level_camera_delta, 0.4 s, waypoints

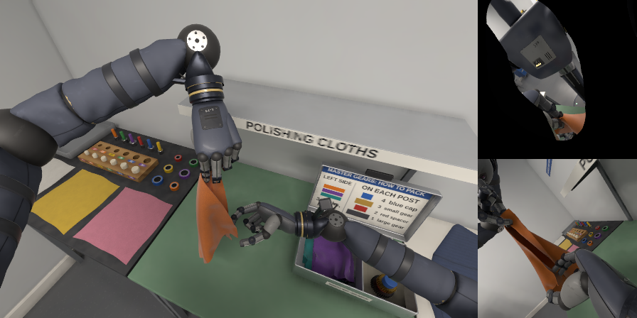R 0 465 244, -85 16 -50, -51 0 86, 35, tips 15 21 124, 24 72 125, 6 72 125, -10 40 66, -21 39 59. L -54 299 275, 0 100 0, -27 0 96, 0, tips 14 -42 126, 24 -49 125, 7 -49 126, -10 -43 56, -22 -41 51. Head 0 43. Camera 721, 0 68 73, 100 0 0

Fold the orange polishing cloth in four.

R489502497500500500501t500500500i500500500m500500500r500500500l500500500 L500500500500500500501t504466484i495514493m498516491r499500500l501501501
